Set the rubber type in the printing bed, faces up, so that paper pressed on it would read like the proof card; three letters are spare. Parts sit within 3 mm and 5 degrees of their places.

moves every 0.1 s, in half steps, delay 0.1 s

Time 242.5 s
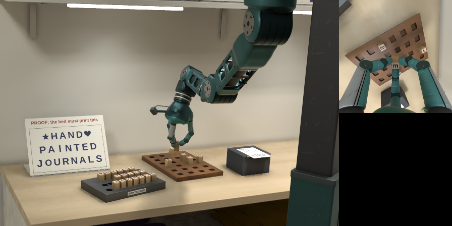C513 R513639741496596527538477589018t500483652i515509652m486508652e544577679

R426502487523408482500
R432502479519408479500
R436500473516408477500
R444500466512408472500
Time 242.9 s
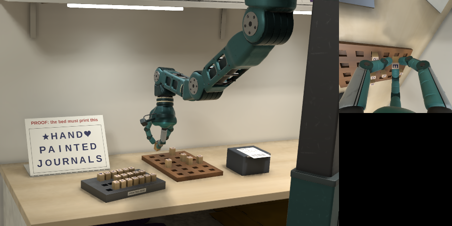C513 R497640739486592537471460587018t500483652i515509652m486508652e532575675

R448498459509408470500
R452498450505408469500
R457498443501408467500
R463496435499410463500
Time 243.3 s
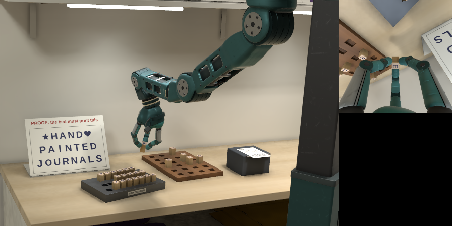C513 R485640730481593532416468544018t500483652i515509652m486508652e523576668

R466494430496412461500
R470494421491412460500
R473492413486412461500
R477492404483412461500i494495496m506496497
